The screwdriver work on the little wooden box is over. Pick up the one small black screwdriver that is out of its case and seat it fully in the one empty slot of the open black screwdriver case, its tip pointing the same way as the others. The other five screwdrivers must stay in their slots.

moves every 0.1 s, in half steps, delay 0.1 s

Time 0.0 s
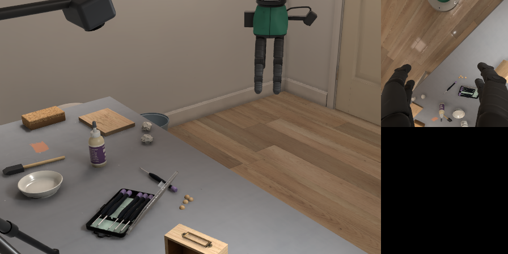C525 R538596523500600500483500401126t518426647i518574647m482574647r482426647e562534518

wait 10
R500504500
R500514500e500514500
R500526500e500526500
R500540500e500536500
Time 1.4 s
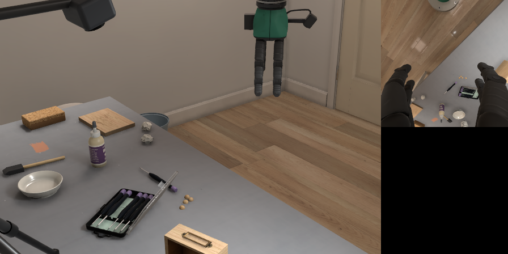C525 R538599523500600500483500401126t518426647i518574647m482574647r482426647e562537518

R500550500e500542500
R500556500e500544500
R500556500e500542500
R500556500e500542500
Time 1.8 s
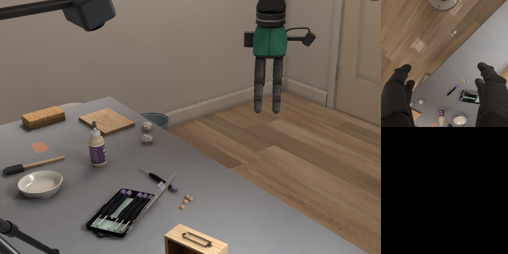C525 R538609523500600500483500401126t518426647i518574647m482574647r482426647e562547518

R500554500e500542500
R500556500e500542500
R500556500e500542500
R500554500e500542500
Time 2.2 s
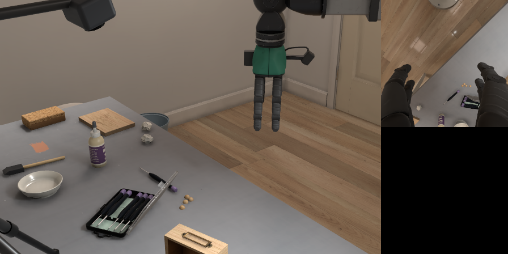C525 R538617523500600500483500401126t518426647i518574647m482574647r482426647e562555518

R500556500e500542500
R500554500e500542500
R500550500e500542500
R500540500e500540500
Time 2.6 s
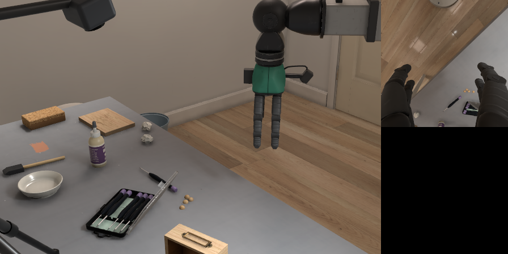C525 R538629523500600500483500401126t518426647i518574647m482574647r482426647e562567518

R500524500e500524500
hold
hold
R494498499501510503500t500503500i500497500m500497500r500503500
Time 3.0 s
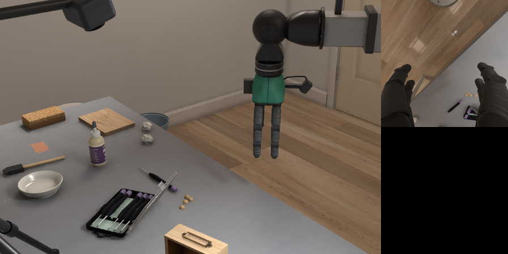C525 R538632523500600500483500401126t518426647i518574647m482574647r482426647e562570518

R488500501500522504500t500512500i500489500m500489500r500511500
R484500500499530506500i500488500m500488500r500512500
R481500501500534509500t500510500i500489500m500489500r500511500
R478498502499540511500t500507499i500490499m500490499r500510499
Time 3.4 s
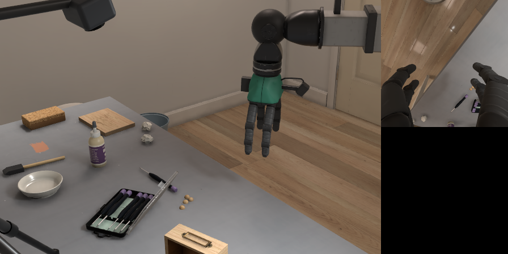C525 R534632523495600500463499407107t518438647i518561647m482561647r482439647e562570518

R477498501497546510500t500506500i500489500m500489500r500511500
R472498501496550512500t500505500i500489500m500489500r500511500
R470496500495554513500t500506500i500488499m500488499r500512499
R468496501495558513500t500507500i500489495m500489495r500511495
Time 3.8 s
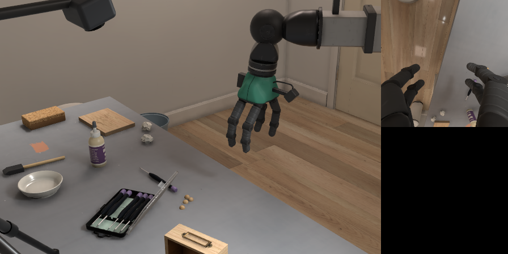C525 R528631523486599501431491428088t518445647i518549647m482549647r482451647e561570518

R465496502493562512500t500508500i500488491m500488491r500512491
R463496501491566513500t500508499i500487485m500487485r500513485
R463494501490568515500t500509496i500488488m500488488r500512488
R461494502490570515500t500509492i500490492m500490492r500511492
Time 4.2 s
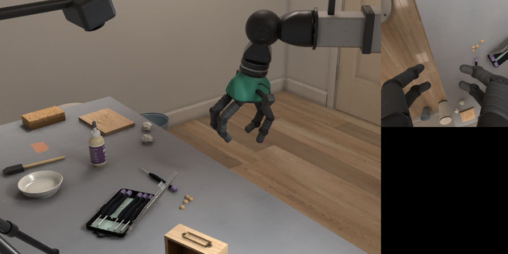C525 R520630523478597504406480471060t518456646i518532633m482532633r482468633e558570517

R461494502488572514500t500509489i500490497m500490497r500510497
R458494502485574515500t500512488i500494500m500494500r500506500
R458494502484574517500t500511491i500495500m500495500r500505500
R459494501484574517500t500509495i500497500m500497500r500503500
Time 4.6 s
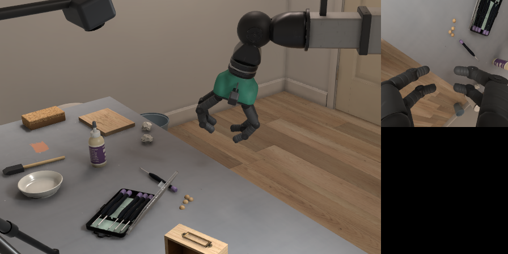C525 R510629524470595509409469528038t518470632i518523631m482523631r482477631e553570515

R457492500483576516500t500508498
R457492500483576516500t500503500i500499500m500499500r500501500
R456494501483574516500t500505498i500493497m500493497r500507497
R458494502483572516500t500502500i500499500m500499500r500501500
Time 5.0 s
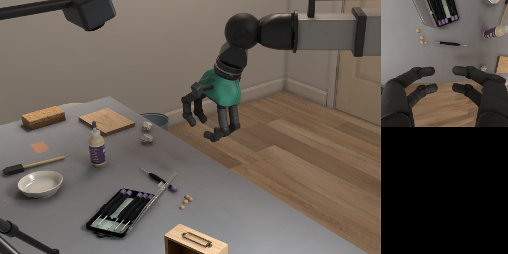C525 R501627524466593514439467572030t518476631i518522631m482522631r482479631e548570513

R458494502484572517500t500504499i500494498m500494498r500506498
R460494499484570517500t500501501i500503501m500503501r500497501
R460496499484568517500
R461496502484566517500
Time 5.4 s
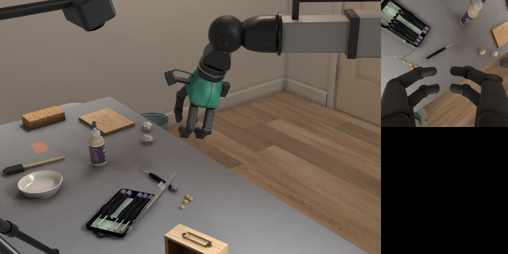C525 R491626525465591522496475597024t518479630i518519630m482519630r482481630e537570509

R463494501486562517500r500498501
R466494500489558517500
R467496498490554515500
R469496499490550515500
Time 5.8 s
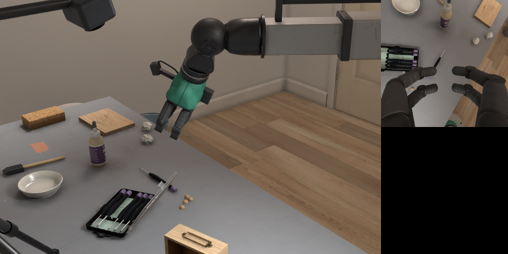C525 R484625525465589529537485592026t518479631i518521630m482521630r482479630e531570506

R472496501492546514500
R477496501493542512500
R478496499494536511500
R482496499497530510500
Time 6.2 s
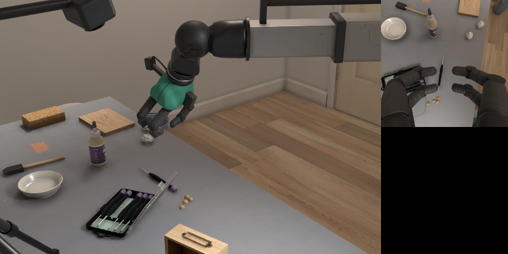C525 R477624525468588536569496572026t518479631i518521630m482521630r482479631e522570502

R486498501498522508500
R493498501497512505500
R497500501
hold
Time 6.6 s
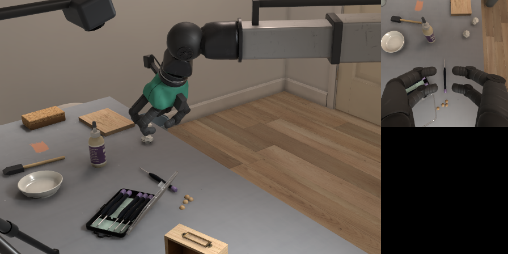C525 R475623525468587538577500564026t518479631i518521630m482521630r482479631e520570501

hold
hold
R500500500
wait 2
R500504500
R500514500e499514497
R500528500e499528497
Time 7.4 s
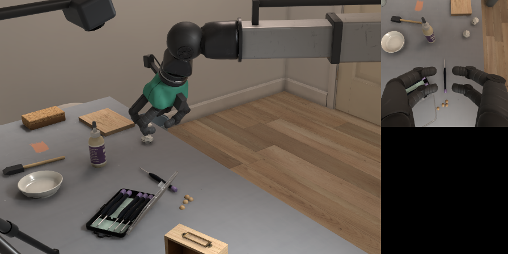C525 R475624525468587538577500564026t518479631i518521630m482521630r482479631e520571501

R500540500e498538499
R500552500e496542503
R500558500e493544505
R500554500e496542503
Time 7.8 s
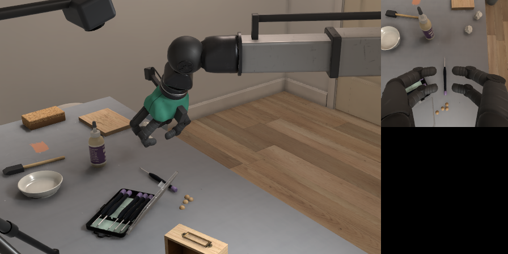C525 R475633525469587537577500564026t518479631i518521630m482521630r482479631e519581502

R500552500e497542501
R500552500e498542499
R500552500e498542499
R500552500e498542499
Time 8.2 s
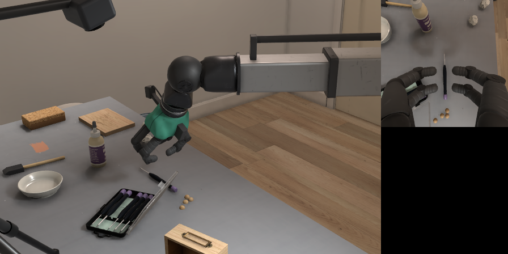C525 R475642525469588537577500564026t518479631i518521630m482521630r482479631e519588502

R500552500e498542499
R500548500e501542498
R500538500e504542493
R500524500e503528495
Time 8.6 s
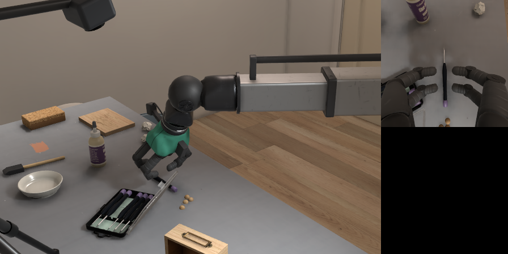C525 R475653525469587537577500564026t518479631i518521630m482521630r482479631e520601501

hold
R500498500
hold
hold
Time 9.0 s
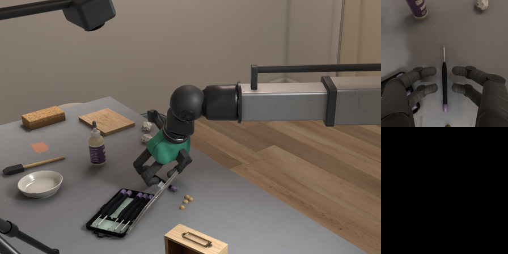C525 R475655525468587538577500564026t518479631i518521630m482521630r482479631e520602501

hold
R500502500499500497500
R500506500496500495500
R499508502492500494500
R499510502492500494500
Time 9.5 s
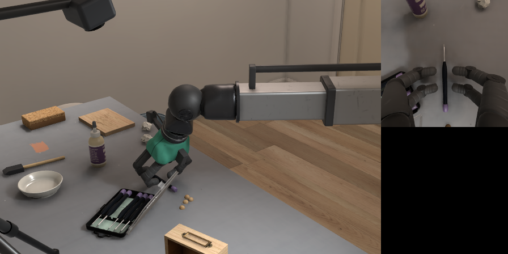C525 R475656525471589535577500564026t518479631i518521630m482521630r482479631e518602503

R499510502492500494500
R500510500492500494500
R500508500492500494500
R497506501492500494500
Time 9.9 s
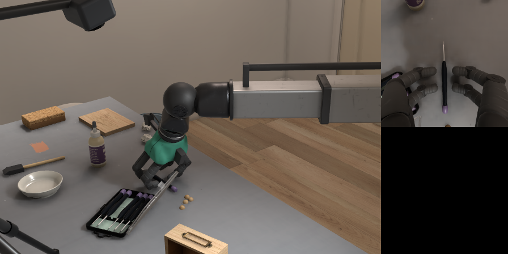C525 R475658525475592530577500564026t518479631i518521630m482521630r482479630e516602505

R499504502
R500500500502500501500m500500501
hold
hold
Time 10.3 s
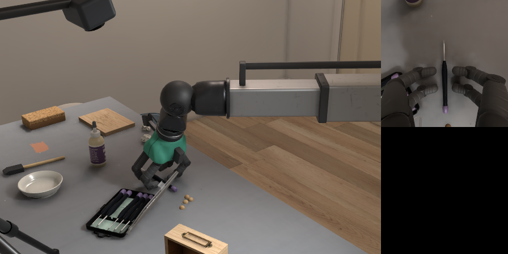C525 R475658525476593529577500564026t518479631i518521630m482521630r482479630e515601506

Rm500500501r500499501
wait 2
Rt500505500i500496501m500495501r500504501
hold
Ri500495500m500495500r500505500
Rt500503500i500495500m500495500r500505500
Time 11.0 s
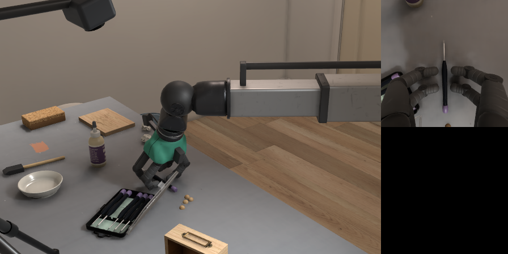C525 R475658525476593529577500564018t518484630i518518631m482517630r482483630e515601506

Ri500495500m500495500r500505500
Rt500503500i500495500r500504500
Rt500503500i500495500m500496501r500504501
Rt500504500i500495500m500496501r500504501
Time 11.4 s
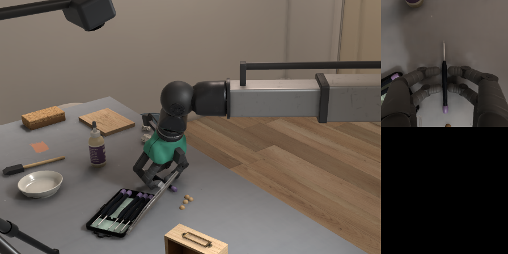C525 R475658525476593529577500564010t518487631i518512631m482512630r482488630e515602506

Rt500504500i500495500m500495500r500505500
Rt500504500i500495500m500501500r500499500
Rt500504500i500495500m500501500r500499500
Rt500504500
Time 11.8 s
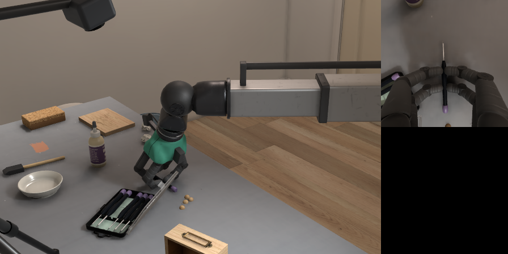C525 R475658525476593529577500564000t518491631i518507631m482511630r482488630e515601506

Rt500504500
Rt500500499i500498498m500498499r500502499
Rt500500498i500496497m500497498r500503498
Rt500501498i500495497m500496499r500504499
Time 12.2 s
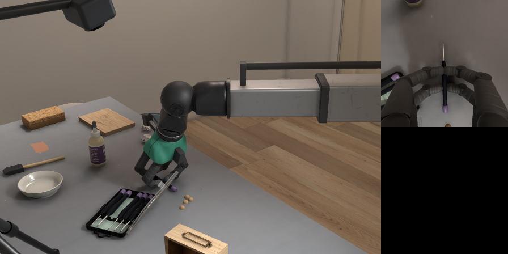C525 R475658525476593529577500564000t518492631i518506631m482511630r482488630e515602506

Rm500496499r500504499
hold
R500496500
R500484500e503486499
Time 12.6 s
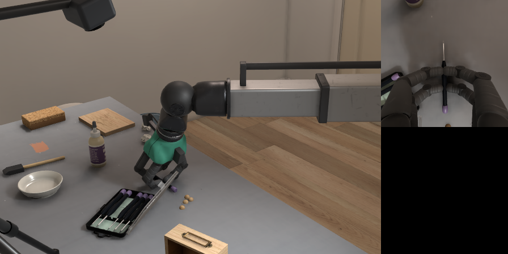C525 R475658525476593529577500564000t518492630i518505630m482510630r482489630e515601506

R500468500e503468499
R500456500e503460499
R500456500e503458499
R500468500i500497498e503468499
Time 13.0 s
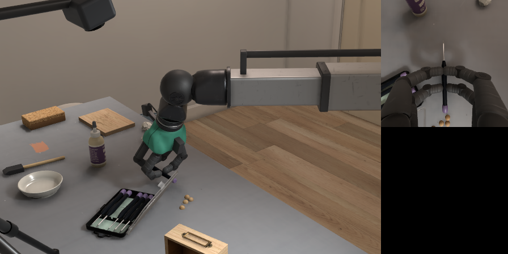C525 R475650525476592529577500564000t518492630i518505630m482510630r482489631e515593506

R500486500e502486501
R500498500
hold
hold
Rt500501499
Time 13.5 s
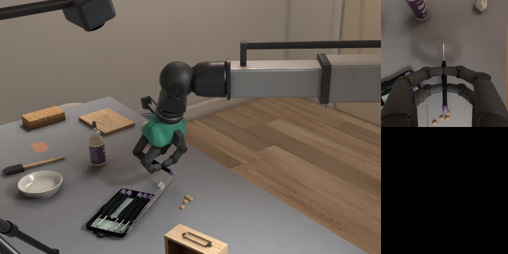C525 R475648525476593529577500564000t518492630i518505630m482510630r482489631e515591506

Ri500498498
R497498496502492501500
R494498490502480501500
R492500485500472500500i500498499
R490500481500464500500
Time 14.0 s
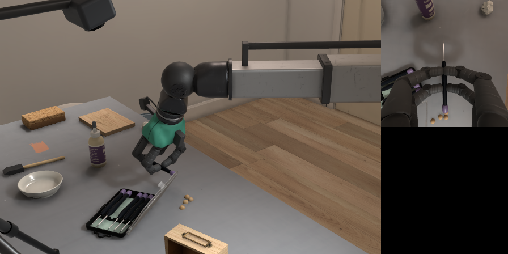C525 R474648523472592526567500574000t518492630i518505630m482510630r482489631e516591505

R487498477503458499500
R486498475503452499500
R485500474503448499500
R483500473503444499500
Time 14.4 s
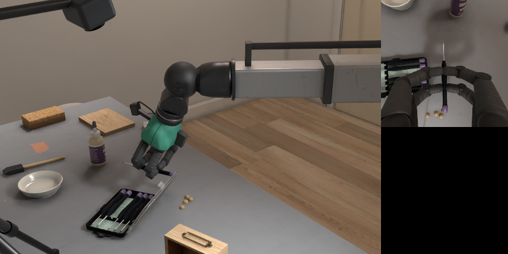C525 R471648517465592517537497593000t518492630i518505630m482510630r482489631e517591506

R480500469504440497500
R481502467504438497500
R481502467504436497500
R480502469504436497500
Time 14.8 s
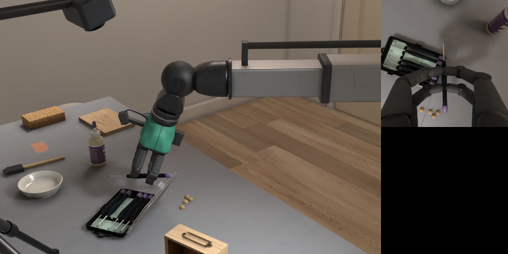C525 R466648510462592502490494599000t518492630i518505630m482510630r482489631e515591507

R479502468501436498500
R480502469499438497500
R480500469498440499500
R480500469496440498500
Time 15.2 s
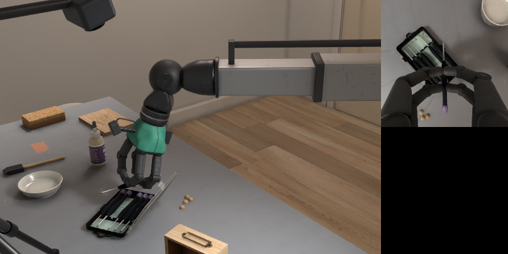C525 R462648502467593484445494583000t518492630i518505630m482510630r482489631e507591510

R483498473494444499500
R484498475494450499500
R486496479494454499500
R487496482493460501500
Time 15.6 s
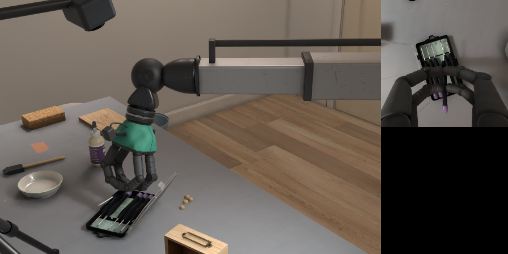C525 R459648496477592469417498556000t518492630i518505630m482510630r482489631e498591513

R490494485493468501500
R491494488493476501500
R494498494496488500500
R498500499500496500500
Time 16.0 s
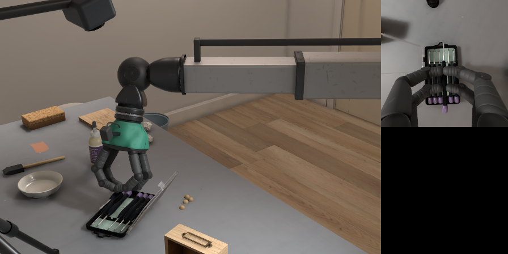C525 R457647493483590461408500539000t518492630i518505630m482510630r482489631e492591515

hold
hold
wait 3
R500502500
R500514500t500502499e500514500
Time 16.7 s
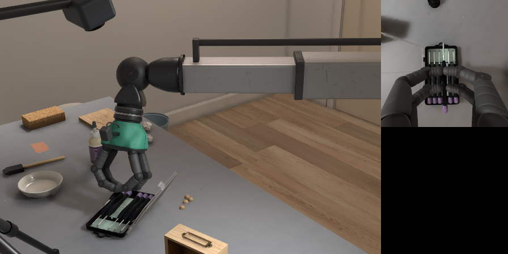C525 R457647493483591461408499539000t518492630i518505630m482510630r482489631e492591514

R500524500e500524500
R500526500e500526500
R500514500e500516500
hold
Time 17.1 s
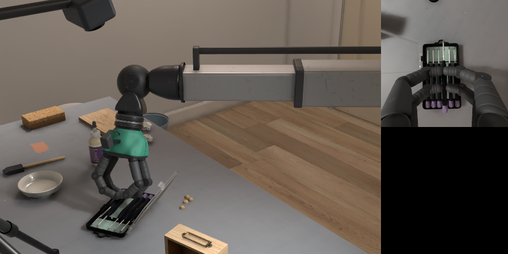C525 R457652493483591461408499539000t518492630i518505630m482510630r482489631e492595514

hold
R500500500
R500504500504500497500
R500506500506500497500
R500508500509500496500
